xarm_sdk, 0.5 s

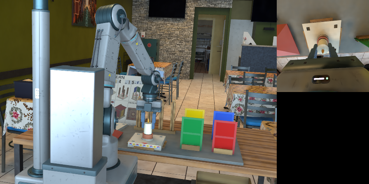R 404 -126 98, 0 0 -100, -2 -100 0, 36. Base. Camera -994 -339 504, 97 18 -17, 20 -98 5
arm.set_servo_cartesian([404.2, -126.3, 97.8, -179.9, -0.2, -1.2])
arm.set_gripper_position(277)
base.move(0.0, 0.0, 0.0)

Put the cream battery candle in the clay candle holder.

arm.set_servo_cartesian([404.3, -126.3, 84.4, -179.8, -0.5, -1.2])
arm.set_gripper_position(245)
